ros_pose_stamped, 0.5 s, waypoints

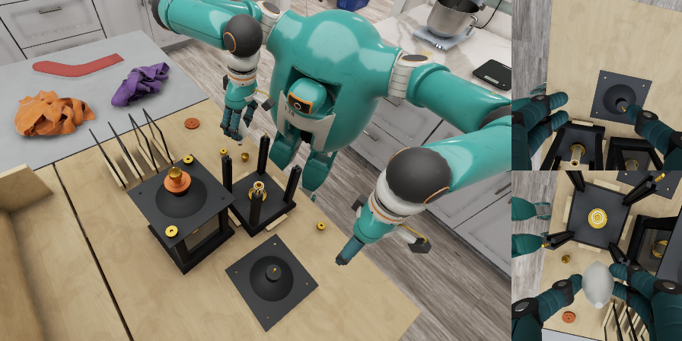R 413 -68 281, 0 0 -100, 100 -2 0, 27, tips 0 -23 145, 12 21 147, -12 21 147. L 536 280 266, 0 0 -100, 98 -20 0, 64, tips 0 42 146, 12 -40 147, -12 -40 147. Base. Camera 827 197 770, -53 -27 -80, -53 85 7
right_pose: {position: {x: 0.4132, y: -0.0684, z: 0.2812}, orientation: {x: -0.713, y: -0.701, z: 0.001, w: 0.002}}
right_gripper: {position: 0.0268}
right_thumb: {thumb_x: 0.0000, thumb_y: -0.0226, thumb_z: 0.1451}
right_index: {index_x: 0.0115, index_y: 0.0214, index_z: 0.1465}
right_middle: {middle_x: -0.0115, middle_y: 0.0214, middle_z: 0.1466}
left_pose: {position: {x: 0.5359, y: 0.2804, z: 0.2661}, orientation: {x: -0.776, y: -0.631, z: -0.001, w: 0.001}}
left_gripper: {position: 0.0644}
left_thumb: {thumb_x: 0.0000, thumb_y: 0.0417, thumb_z: 0.1457}
left_index: {index_x: 0.0115, index_y: -0.0398, index_z: 0.1468}
left_middle: {middle_x: -0.0115, middle_y: -0.0398, middle_z: 0.1468}
base: {forward: 0.0000, left: 0.0000, turn_left: 0.000}

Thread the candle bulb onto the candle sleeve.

right_pose: {position: {x: 0.4184, y: -0.0016, z: 0.1902}, orientation: {x: -0.359, y: -0.933, z: -0.001, w: 0.000}}
right_gripper: {position: 0.0123}
right_thumb: {thumb_x: 0.0000, thumb_y: -0.0113, thumb_z: 0.1413}
right_index: {index_x: 0.0115, index_y: 0.0130, index_z: 0.1442}
right_middle: {middle_x: -0.0115, middle_y: 0.0120, middle_z: 0.1437}
left_pose: {position: {x: 0.5365, y: 0.2804, z: 0.2671}, orientation: {x: -0.776, y: -0.631, z: -0.001, w: 0.000}}
left_gripper: {position: 0.0645}
left_thumb: {thumb_x: 0.0000, thumb_y: 0.0414, thumb_z: 0.1457}
left_index: {index_x: 0.0115, index_y: -0.0400, index_z: 0.1469}
left_middle: {middle_x: -0.0115, middle_y: -0.0400, middle_z: 0.1469}
base: {forward: 0.0001, left: 0.0000, turn_left: 0.000}
